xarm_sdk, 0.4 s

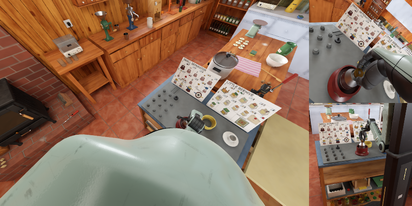R 492 -52 182, 0 0 -100, 100 -9 0, 26, tips 15 35 147, 31 81 149, 8 80 149, -13 52 68. Base. Camera 89 35 940, 45 26 -85, 50 -87 0
arm.set_servo_cartesian([491.7, -52.2, 181.6, 179.8, -0.3, 85.0])
arm.set_gripper_position(192)
arm.move_thumb(14.9, 35.5, 147.2)
arm.move_index(30.9, 81.5, 149.3)
arm.move_middle(8.4, 79.7, 149.2)
arm.move_ring(-13.4, 52.1, 67.7)
base.move(0.0, 0.0, 0.0)

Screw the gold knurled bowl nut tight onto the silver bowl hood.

arm.set_servo_cartesian([492.1, -53.2, 181.6, 179.7, -0.1, 83.2])
arm.set_gripper_position(72)
arm.move_thumb(25.9, 59.4, 140.3)
arm.move_index(29.1, 74.0, 147.5)
arm.move_middle(7.4, 67.3, 144.3)
arm.move_ring(-13.3, 51.5, 67.6)
